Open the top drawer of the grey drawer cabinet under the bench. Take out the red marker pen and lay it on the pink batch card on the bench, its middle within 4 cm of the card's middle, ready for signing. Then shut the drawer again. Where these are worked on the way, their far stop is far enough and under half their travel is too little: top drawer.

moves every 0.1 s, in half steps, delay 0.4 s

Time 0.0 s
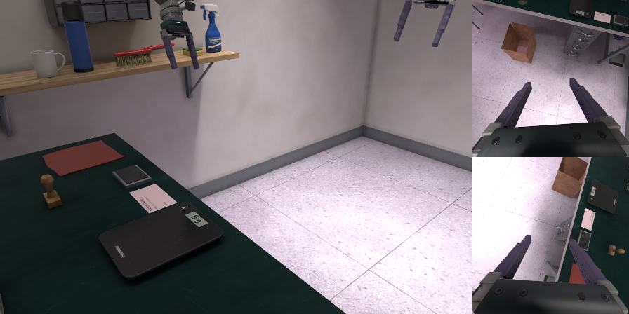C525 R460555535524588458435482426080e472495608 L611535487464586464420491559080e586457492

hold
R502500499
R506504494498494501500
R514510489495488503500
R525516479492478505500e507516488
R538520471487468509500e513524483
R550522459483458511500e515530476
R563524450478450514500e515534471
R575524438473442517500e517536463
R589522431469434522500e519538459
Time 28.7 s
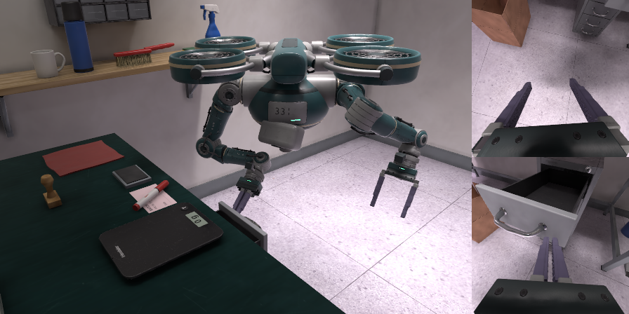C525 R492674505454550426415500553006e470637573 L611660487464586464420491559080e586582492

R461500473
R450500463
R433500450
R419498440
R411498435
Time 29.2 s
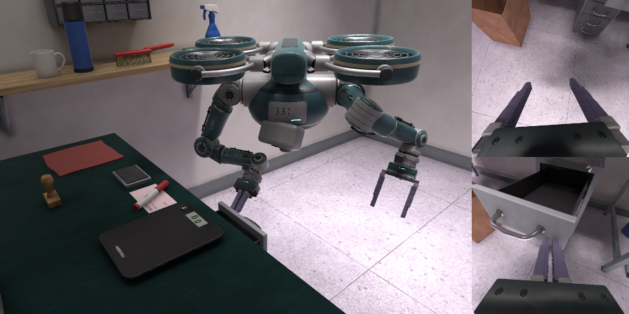C525 R489674503455550426415500552005e468636573 L611660487464586464420491559080e586582492

R410498434
R411498435
R413498437
R413498437
R413498437
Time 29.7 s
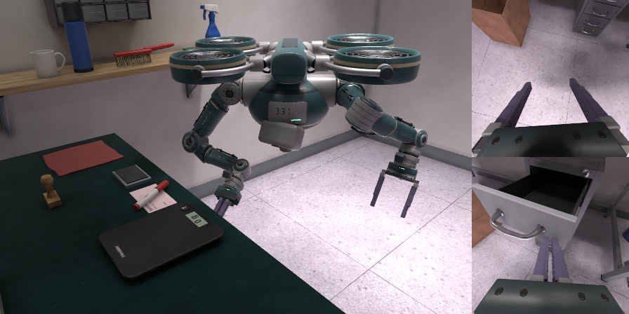C525 R472674490455551426415500552006e458630568 L611660487464586464420491559080e586582492

R415496438
R416496439
R424498444
R429498448
R443498458
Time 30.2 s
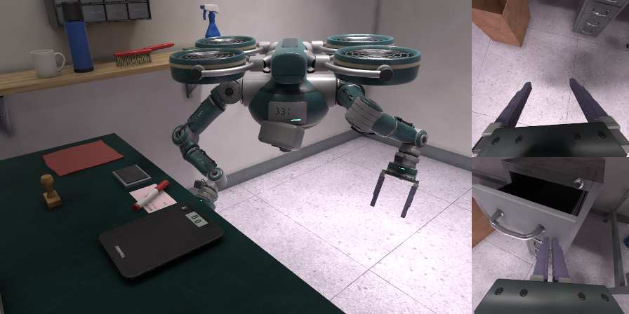C525 R450675474455551426415500552006e450623562 L611660487464586464420491559080e586582492

R455498467
R468498475
R477500482
R481500486
R486500490
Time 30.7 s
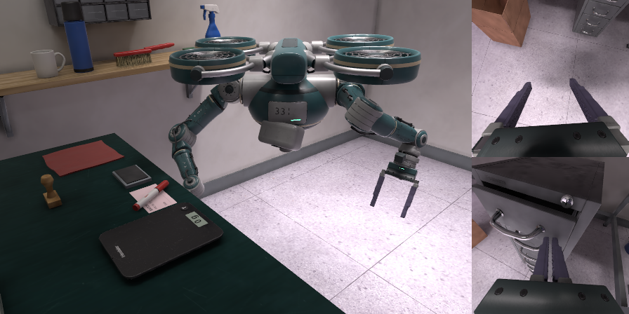C525 R433674462455550426415500552006e448620555 L611660487464586464420491559080e586582492

R491500494
hold
hold
hold
hold
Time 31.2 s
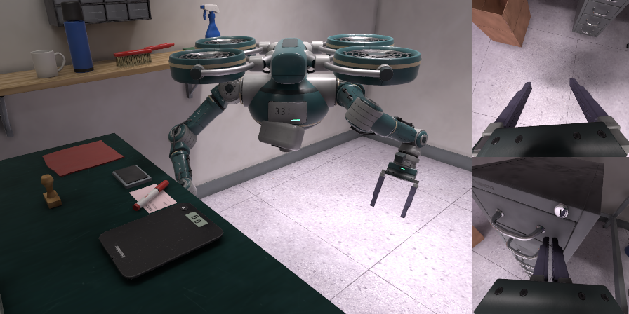C525 R429674458455550426415500552006e449619552 L611660487464586464420491559080e586582492

R507500507
R520500520501500502540
R541498538500500500540
R557498552500500500540
R566494562500500500540
R569488563500500500540
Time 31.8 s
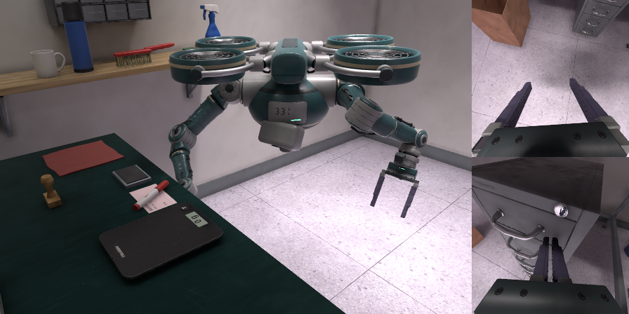C525 R429674459455550426415500553006e449619552 L611660486464586464420491559080e586582492

R564486559500500500540
R556488550500500500540
R541492538500500500535
R528494525
R515496512
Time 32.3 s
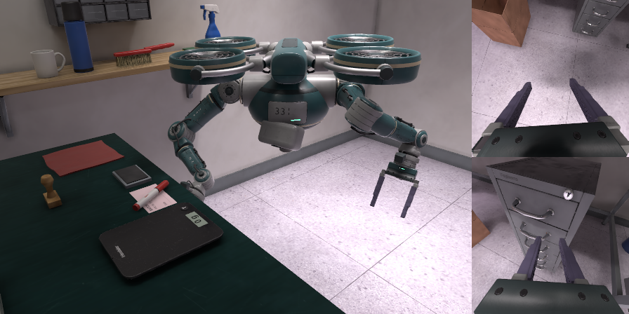C525 R444672473454550426415500553041e447619561 L611660487464586464420491559080e586582492

R505498504
hold
hold
hold
hold
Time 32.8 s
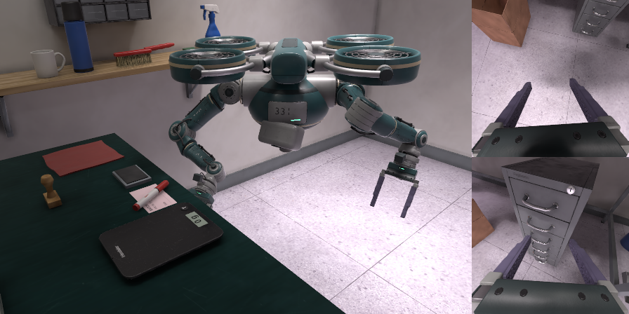C525 R452670480454550426415500552080e447620565 L611660487464586464420491559080e586582492

hold
hold
hold
hold
hold
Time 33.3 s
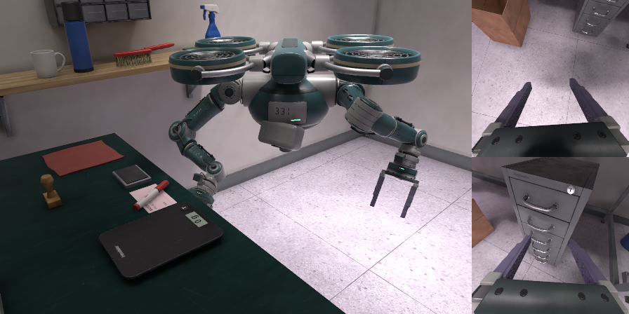C525 R452670480455550426415500552080e447620565 L611660487464586464420491559080e586582492

hold
hold
hold
hold
hold
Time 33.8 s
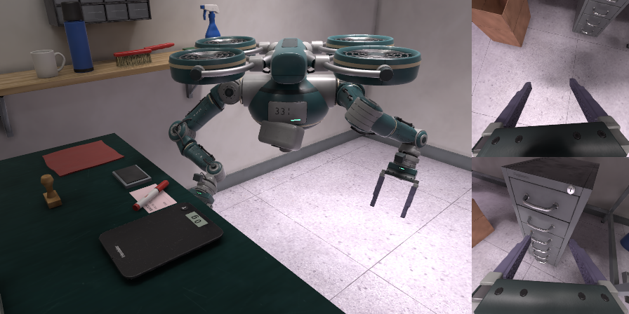C525 R452670480455550426415500552080e447620565 L611660487464586464420491559080e586582492

done
